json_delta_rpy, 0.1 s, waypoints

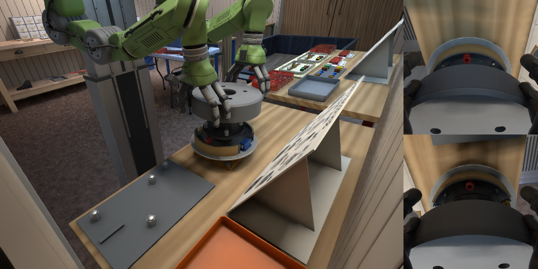R 479 -115 184, 1 9 -100, -100 9 0, 110, tips 19 -63 147, 18 63 147, -18 71 145, -18 -71 145. L 497 93 180, -1 -13 -99, 100 -10 1, 110, tips 19 63 147, 18 -63 146, -18 -69 145, -18 69 145. Base. Camera 828 -533 450, -55 65 -53, 78 63 -5

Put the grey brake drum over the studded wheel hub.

{"right": {"position": {"x": -1.1, "y": 6.0, "z": -8.5}, "rotation": {"roll": 1.4, "pitch": -0.6, "yaw": -0.3}, "thumb": {"thumb_x": 0.0, "thumb_y": -0.6, "thumb_z": -0.9}, "index": {"index_x": 0.0, "index_y": -0.1, "index_z": 0.1}, "middle": {"middle_x": 0.0, "middle_y": -50.3, "middle_z": 1.9}, "ring": {"ring_x": 0.0, "ring_y": 50.5, "ring_z": 1.7}}, "left": {"position": {"x": -3.6, "y": -23.7, "z": -9.1}, "rotation": {"roll": -2.1, "pitch": 0.1, "yaw": 0.7}, "thumb": {"thumb_x": 0.1, "thumb_y": -0.7, "thumb_z": 0.1}, "index": {"index_x": 0.0, "index_y": -0.3, "index_z": -0.1}, "middle": {"middle_x": 0.0, "middle_y": 47.3, "middle_z": 0.7}, "ring": {"ring_x": 0.0, "ring_y": -48.3, "ring_z": 0.7}}, "base": {"forward": 0.0, "left": 0.1, "turn_left": 0.0}}
